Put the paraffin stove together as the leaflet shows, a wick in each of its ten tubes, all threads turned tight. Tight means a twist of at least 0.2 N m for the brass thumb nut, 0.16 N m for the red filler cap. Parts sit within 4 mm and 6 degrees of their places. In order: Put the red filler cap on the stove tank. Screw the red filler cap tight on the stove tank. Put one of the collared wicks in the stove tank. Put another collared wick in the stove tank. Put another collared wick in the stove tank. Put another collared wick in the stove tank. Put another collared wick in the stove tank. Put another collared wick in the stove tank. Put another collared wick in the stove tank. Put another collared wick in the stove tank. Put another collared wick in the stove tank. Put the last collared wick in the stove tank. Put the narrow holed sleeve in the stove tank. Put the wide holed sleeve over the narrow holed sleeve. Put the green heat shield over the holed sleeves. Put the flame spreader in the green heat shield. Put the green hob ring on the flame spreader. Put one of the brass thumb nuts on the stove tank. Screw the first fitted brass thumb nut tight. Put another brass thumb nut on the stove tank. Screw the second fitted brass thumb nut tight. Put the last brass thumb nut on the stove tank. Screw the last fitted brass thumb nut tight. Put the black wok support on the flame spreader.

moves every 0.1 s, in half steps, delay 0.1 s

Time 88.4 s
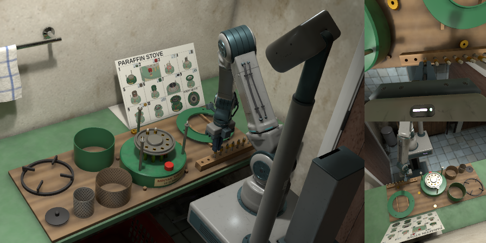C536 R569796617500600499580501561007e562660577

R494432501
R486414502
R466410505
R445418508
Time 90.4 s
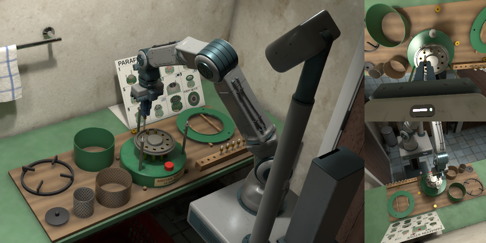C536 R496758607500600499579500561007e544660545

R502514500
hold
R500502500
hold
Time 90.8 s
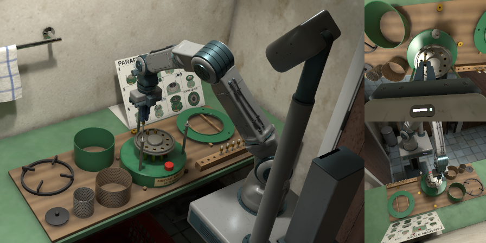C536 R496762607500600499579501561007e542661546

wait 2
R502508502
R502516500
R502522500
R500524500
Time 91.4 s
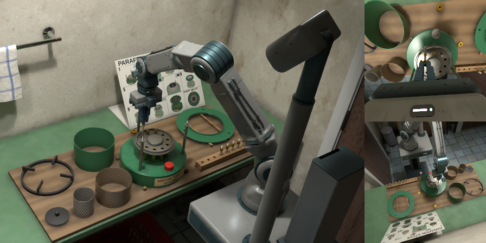C536 R496764607500600499580501561007e542662546

R500530500
R500538500
R500544500
R500546500
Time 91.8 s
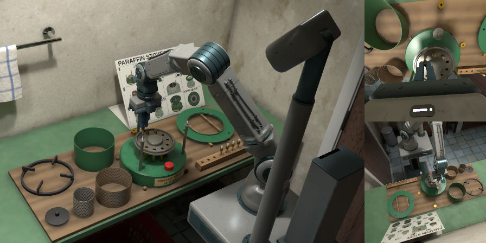C536 R496770607500600499579501561007e539664547

R500536500e482518503
R500524500
hold
R500504500
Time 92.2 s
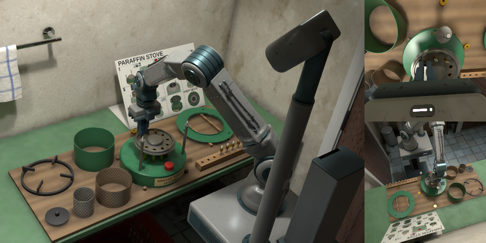C536 R496778607500600499579501561007e536667548

hold
hold
R500502500500500500512
hold
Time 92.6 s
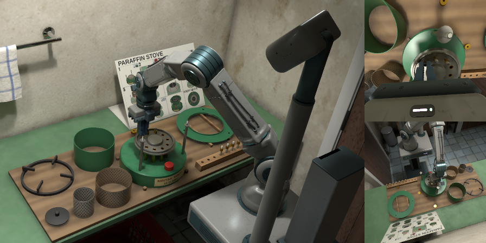C536 R496778607500600499580501561012e536667549

hold
hold
R502486500
R504464501
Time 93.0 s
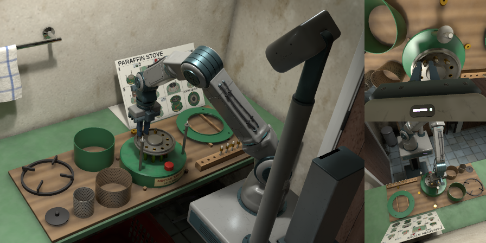C536 R496778607500600499580501561019e535668549

R522446511
R552444525
R578458537
R593476539
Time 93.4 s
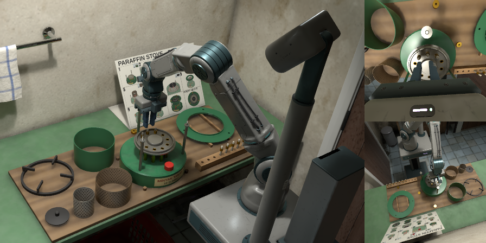C536 R503768610499600499580501561019e541662548

R597492538
R600502535e533482519
R602510531
R603516525
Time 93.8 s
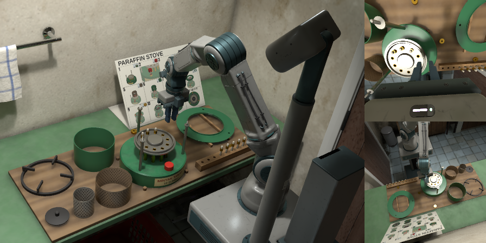C536 R523767618499600499580501561019e550657552

R602522521
R604526517
R601530511
R600532507
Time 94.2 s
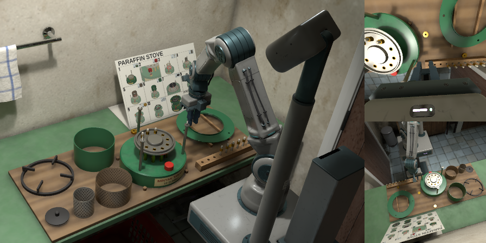C536 R545771622499600499579501561019e557654558

R598538504500500498500e519502532
R595546500e516508538
R589556497e515512548
R580564496e515518558
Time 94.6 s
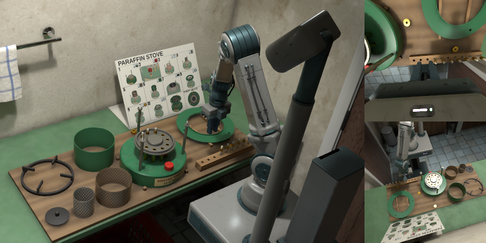C536 R565780623500600499579501561019e562654565

R560566497
R532562497
R512546498
R502528500
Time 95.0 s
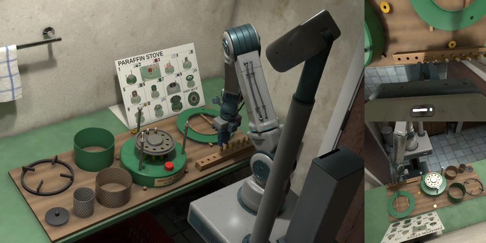C536 R575793622500600499579501561019e565659577

R498512500
R500506500
hold
hold
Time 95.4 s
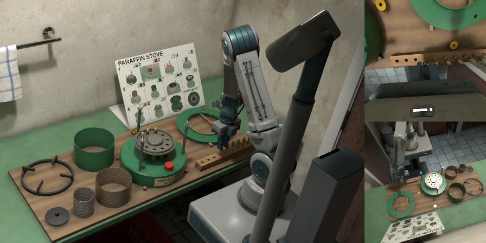C536 R575796622500600499580500561019e565661580

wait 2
R498500500500500500489
hold
R500500500
hold
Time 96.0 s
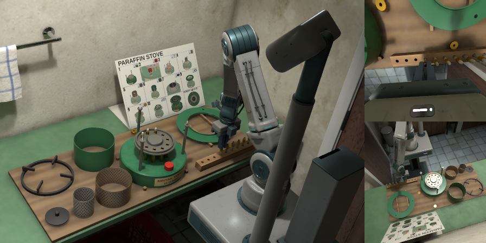C536 R575796622500600499580500561008e565661580

R500486500
R500462500500500500497
R494436499
R483416496
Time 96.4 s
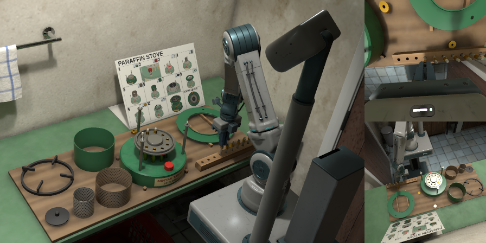C536 R575791622500600499579501561007e565659578

R465410495
R446414494
R430424492
R422432492500500500500e497484442
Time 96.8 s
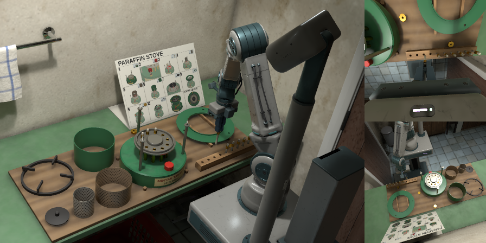C536 R567773621500600500579500561007e567651563

R415438488
R411444487
R409450487
R407454488
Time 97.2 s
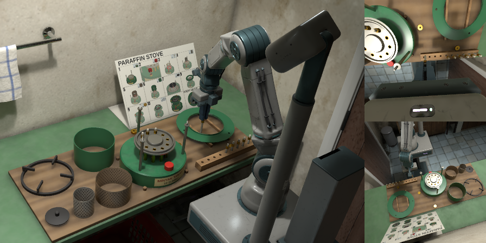C536 R549760619500600500579500561007e567648552

R403460486
R401468487
R399486487
R401506487
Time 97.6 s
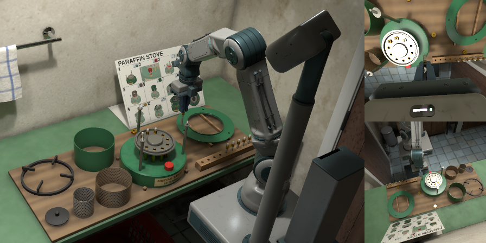C536 R529752616500600500579500561007e563649548

R422526490e445528500
R454544493e454526503
R484544498
R498530500
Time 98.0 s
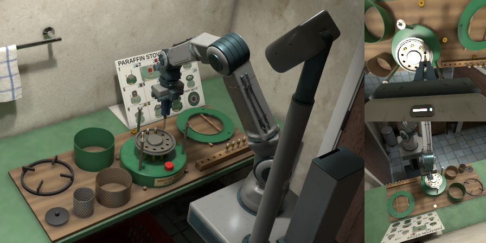C536 R515759614501600499579500561007e552655548

R500514500
R500506500
hold
hold
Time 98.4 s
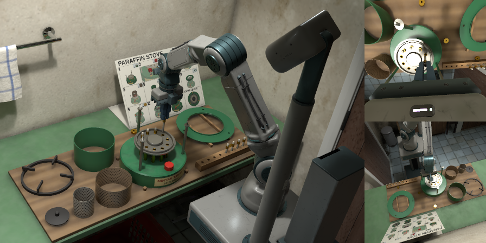C536 R515762614500600499579500561007e550656549

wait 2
R502508500
R502516500
R502522500
R500524502
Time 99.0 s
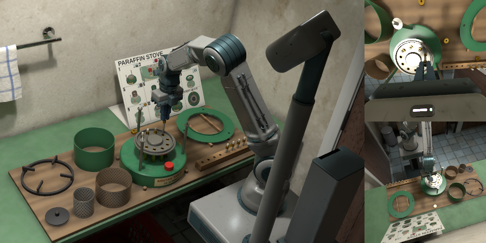C536 R515764614500600499579500561007e550657549

R500530502
R500538500
R500544500
R500544500
